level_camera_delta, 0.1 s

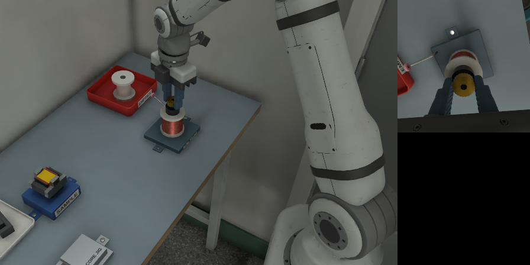R -26 704 833, 0 100 0, 70 0 -72, 29. Base. Camera 821, 4 70 72, 100 -5 0

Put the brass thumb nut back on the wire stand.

R500499500500556500471 B500500500
